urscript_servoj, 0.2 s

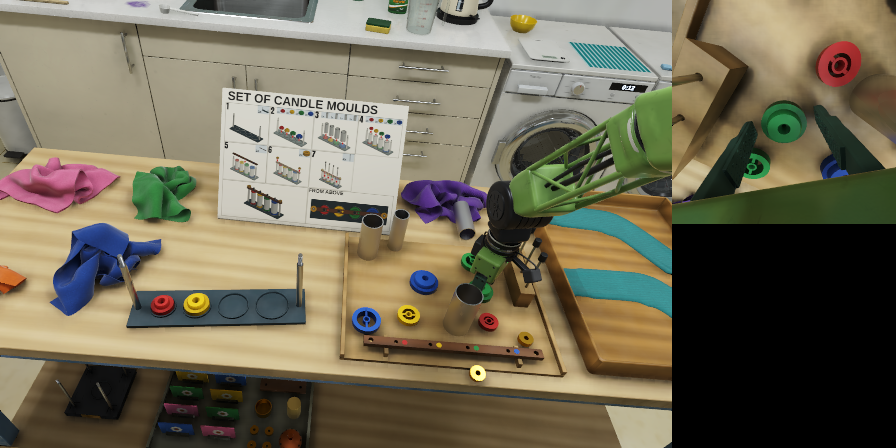R joints 20 42 104 0 34 139, 804 -269 17, 0 0 -100, -35 94 0, 76. Torso joints 570. Base. Camera 445 346 760, 61 -40 -68, -48 -87 8
servoj([0.3467, 0.7300, 1.8150, 0.0004, 0.5986, 2.4331])
rq_move(69)
set_torso([0.570])
set_base([0.000, 0.000, 0.0000])

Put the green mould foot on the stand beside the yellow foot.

rq_move(149)
